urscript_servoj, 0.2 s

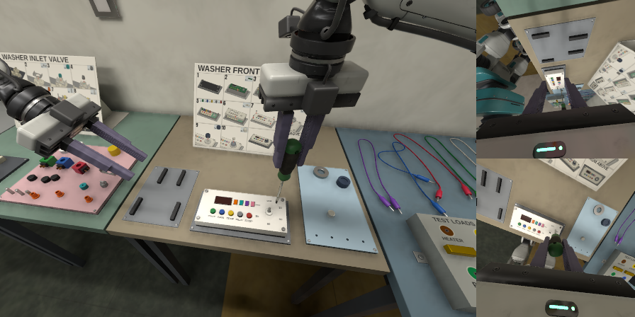R joints 109 27 -84 101 -70 100 -113, 406 -82 200, 0 0 -100, 16 -99 0, 32. L joints 106 72 -104 97 -42 78 -76, 424 246 149, -7 -70 -71, 100 -10 0, 46. Torso joints 278. Base. Camera 151 3 449, 71 3 -70, 4 -100 0
servoj([1.9031, 0.4719, -1.4713, 1.7601, -1.2285, 1.7505, -1.9651]) # right
rq_move(191) # right
servoj([1.8462, 1.2613, -1.8154, 1.6885, -0.7278, 1.3535, -1.3338]) # left
rq_move(164) # left
set_torso([0.278])
set_base([0.000, 0.000, 0.0000])

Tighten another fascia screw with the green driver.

servoj([1.8882, 0.4839, -1.4565, 1.7452, -1.2428, 1.7692, -2.1109]) # right
rq_move(255) # right
set_base([0.000, 0.000, 0.0003])
